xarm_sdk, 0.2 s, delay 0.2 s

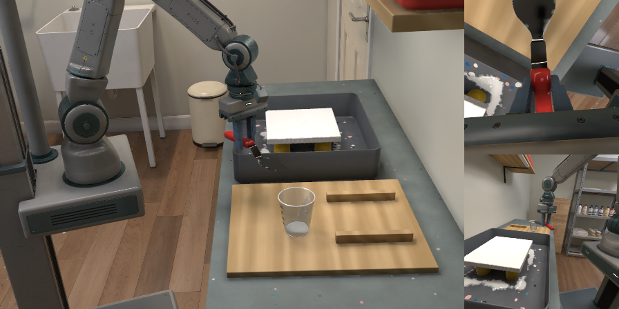R 431 -184 140, -1 -3 -100, -95 -31 2, 25. Base. Camera 96 -1356 734, 22 86 -46, 96 -28 -6
arm.set_servo_cartesian([431.0, -184.1, 139.9, 179.0, -1.6, -72.2])
arm.set_gripper_position(190)
base.move(0.0, 0.0, 0.0)

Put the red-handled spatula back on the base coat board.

arm.set_servo_cartesian([419.1, -228.2, 129.9, 179.4, -3.2, -89.4])
arm.set_gripper_position(0)
